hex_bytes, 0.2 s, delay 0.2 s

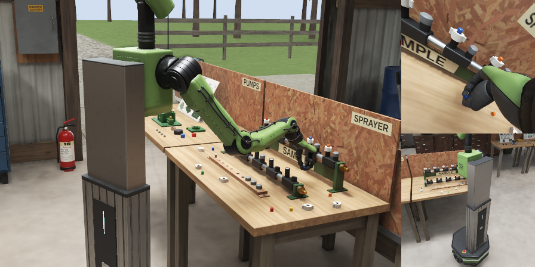R 465 664 1899, 0 100 0, 97 0 24, 4, tips 15 37 124, 23 55 125, 6 58 126, -10 41 61. Base. Camera 743, 0 27 96, 100 -2 0

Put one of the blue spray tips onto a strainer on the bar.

9C373774C8168096A5FF28008008008008008008008008008008007EC800800800
